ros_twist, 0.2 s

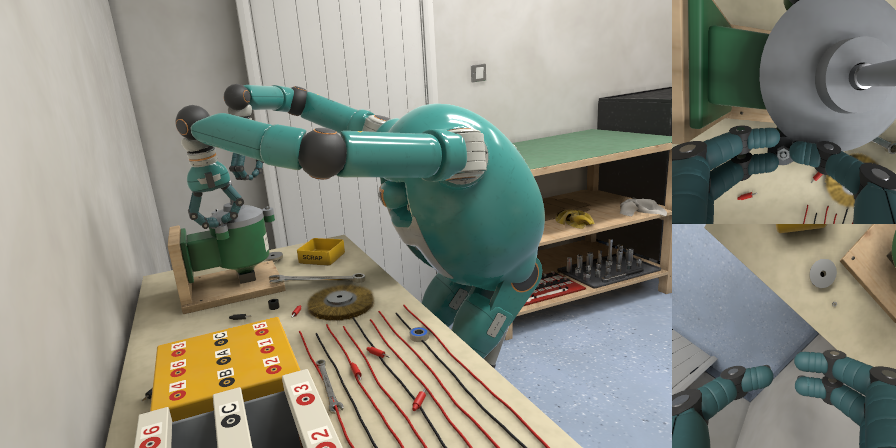R 486 -261 1015, -1 -1 -100, 72 70 -1, 17, tips 0 -18 129, 12 17 130, -12 16 131. L 606 66 985, -6 -11 -99, -100 -6 7, 8, tips 0 13 130, 12 -12 131, -12 -12 130. Base. Camera 631 1170 1282, -25 -92 -29, -95 29 -12

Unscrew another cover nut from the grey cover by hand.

right_twist: {linear: {x: 0.000, y: 0.000, z: 0.000}, angular: {x: 0.00, y: 0.00, z: 0.00}}
right_gripper: {position: 0.017}
right_thumb: {thumb_x: 0.000, thumb_y: 0.000, thumb_z: 0.000}
right_index: {index_x: 0.000, index_y: 0.000, index_z: 0.000}
right_middle: {middle_x: 0.000, middle_y: 0.000, middle_z: 0.000}
left_twist: {linear: {x: 0.000, y: 0.000, z: 0.000}, angular: {x: 0.00, y: 0.00, z: 0.00}}
left_gripper: {position: 0.000}
left_thumb: {thumb_x: 0.000, thumb_y: -0.010, thumb_z: 0.003}
left_index: {index_x: 0.000, index_y: 0.020, index_z: 0.000}
left_middle: {middle_x: 0.000, middle_y: 0.014, middle_z: 0.003}
cmd_vel: {linear: {x: 0.000, y: 0.000}, angular: {z: 0.00}}
